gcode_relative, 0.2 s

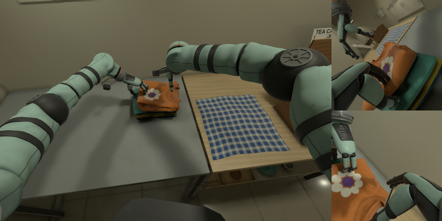R 626 69 165, 0 -1 -100, 96 27 -1, 81, tips 13 -11 103, 18 89 104, 4 89 105. L 616 220 82, 8 -10 -99, -15 98 -11, 38, tips 13 -14 104, 18 -64 106, 3 -65 105. Base. Head 8 46. Camera 122 13 596, 62 10 -78, 14 -99 -1

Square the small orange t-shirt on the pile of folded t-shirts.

T2 G91 G1 X0.1 Y0.6 Z-1.1 A0.4 B0.1 C0.0 S37.6
